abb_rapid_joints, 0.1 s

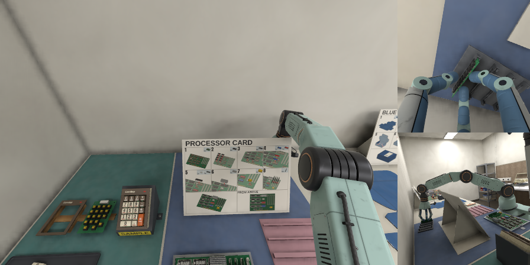R joints 19 48 46 5 70 -99, 638 -211 40, 10 -1 -99, 19 98 1, 21, tips 0 -19 147, 16 10 146, -16 9 147. Torso joints 154. Base. Camera 71 207 600, 83 -3 -56, -4 -100 0
MoveAbsJ [18.7,47.8,46.1,5.2,69.8,-98.6], vmax, fine, tool0;
g_MoveTo 21.3;
Set_thumb [0.0,-18.6,146.6];
Set_index [16.1,9.5,146.4];
Set_middle [-16.1,9.4,146.6];
Set_torso [153.6];
Set_base [0.0,0.0,0.0];

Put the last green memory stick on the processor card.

MoveAbsJ [18.7,47.9,46.4,5.2,69.4,-98.7], vmax, fine, tool0;
g_MoveTo 21.7;
Set_thumb [0.0,-17.9,146.8];
Set_index [16.4,9.6,146.5];
Set_middle [-15.9,9.5,146.6];
Set_base [-0.1,0.0,0.0];
